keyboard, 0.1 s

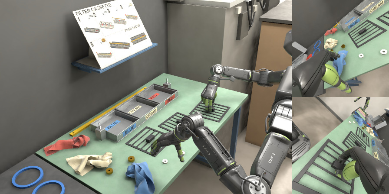R 336 893 1472, 0 100 0, -54 0 -84, 18, tips 15 31 124, 23 64 125, 6 64 125, -9 41 57, -21 40 53. L 56 785 934, 0 100 0, 85 0 -52, 96, tips 15 12 123, 21 -106 124, 4 -106 125, -13 -107 122, -28 -104 102. Base. Camera 915, -2 48 88, 100 5 0

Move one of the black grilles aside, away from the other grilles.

R> r3 x15 ring -1 1 -1
